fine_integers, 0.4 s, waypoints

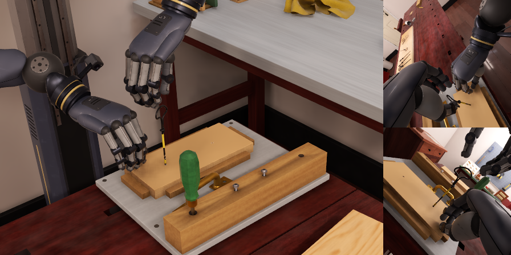R 432 -91 38, 36 14 -92, 87 32 39, 1, tips 15 39 124, 21 56 125, 4 56 125, -12 57 121, -28 58 110. L 452 -51 162, 0 1 -100, -8 100 1, 29, tips 15 -25 124, 21 -69 125, 4 -69 125, -13 -69 121, -27 -71 109. Base. Camera 1218 -511 617, -71 49 -51, 60 80 -6
43222,-9104,3754,16461,23606,4799,119,1471,3935,12410,2141,5557,12502,399,5550,12509,-1201,5655,12114,-2779,5756,10955,45241,-5071,16240,1249,-31381,-153,2891,1502,-2508,12404,2093,-6885,12516,387,-6912,12513,-1289,-6902,12134,-2747,-7120,10894,0,0,0

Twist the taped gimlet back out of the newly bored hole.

43104,-9333,2937,16506,23644,4642,1863,1358,2186,12640,2141,5557,12502,399,5550,12509,-1201,5655,12114,-2779,5756,10955,45666,-4328,16154,-10586,-29506,-56,2874,1466,-2573,12422,2090,-6893,12514,381,-6855,12505,-1293,-6909,12131,-2741,-7128,10891,0,0,2
